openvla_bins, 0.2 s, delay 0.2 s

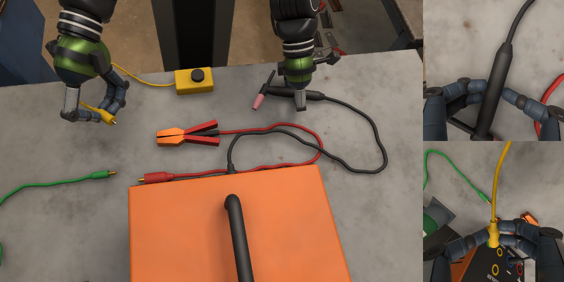R -195 -43 532, 4 74 67, 49 -60 63, 10, tips 0 -13 129, 12 13 130, -12 14 130. L 204 -113 720, 20 37 91, 6 92 -39, 23, tips 0 20 129, 12 -17 129, -12 -22 131. Base. Camera 617, 3 -39 -92

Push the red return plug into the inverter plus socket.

128 128 128 128 128 128 0 128 128 128 128 128 128 128 128 128 116 122 108 117 120 133 129 128 142 141 128 117 140 128 116 140 128 128 128
